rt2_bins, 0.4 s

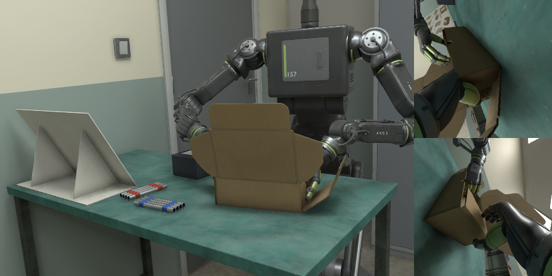R 537 -117 82, 56 36 -75, -1 90 43, 61, tips 15 10 124, 20 87 125, 4 84 125, -12 85 122, -28 87 109. L 521 96 23, 77 10 -63, -2 99 14, 0, tips 12 -33 125, 22 -47 125, 5 -46 124, -12 -45 121, -27 -49 109. Base. Camera 1549 375 399, -86 -47 -19, -46 88 -6

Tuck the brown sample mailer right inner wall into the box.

0 128 130 115 122 129 128 90 128 128 128 128 127 128 128 128 128 128 128 128 128 128 128 128 128 128 128 128 128 255 128 128 128 128 128 128 128 128 128 128 128 128 128 128 128 128 128 128
